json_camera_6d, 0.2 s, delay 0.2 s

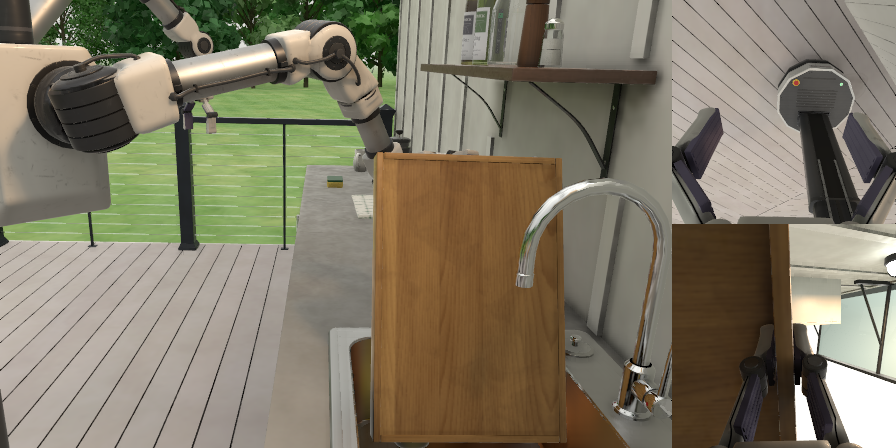R 223 -105 958, 49 -9 -87, 1 -99 11, 11. L -362 -246 1500, -3 96 28, 72 21 -66, 96. Camera 1415, 2 -96 -28
{"right": {"position": [0.223, -0.105, 0.958], "rotation": [0.872, 0.065, 0.486, 0.011, -0.994, 0.112], "gripper": 0.011}, "left": {"position": [-0.362, -0.246, 1.500], "rotation": [0.691, -0.184, 0.699, 0.722, 0.211, -0.659], "gripper": 0.096}}

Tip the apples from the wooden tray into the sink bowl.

{"right": {"position": [0.222, -0.105, 0.974], "rotation": [0.869, 0.093, 0.487, -0.001, -0.982, 0.189], "gripper": 0.000}, "left": {"position": [-0.363, -0.246, 1.499], "rotation": [0.691, -0.185, 0.699, 0.722, 0.209, -0.659], "gripper": 0.096}}
